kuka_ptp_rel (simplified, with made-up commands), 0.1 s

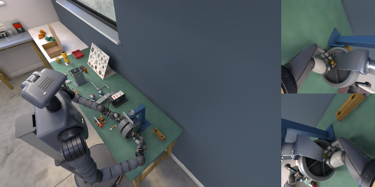R joints -6 13 7 87 87 -73 23, 423 -139 79, -17 98 0, 85 15 -51, 12, tips 14 32 124, 24 60 126, 6 57 125, -10 42 56, -22 42 51. L joints -2 39 -47 110 25 -17 130, 391 27 79, 21 -98 -4, -65 -17 74, 12, tips 16 -32 124, 23 -60 126, 6 -57 125, -10 -43 56, -22 -42 51. Torso joints 798. Base. Camera 235 -603 1178, 32 57 -76, 86 -50 -2

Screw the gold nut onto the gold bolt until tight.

R: GRIP(0.0)
L: GRIP(0.5)
L: SET_thumb({thumb_x -0.6, thumb_y 10.0, thumb_z 3.5})
L: SET_index({index_x 0.7, index_y -7.0, index_z 3.0})
L: SET_middle({middle_x 0.6, middle_y -2.9, middle_z 1.4})
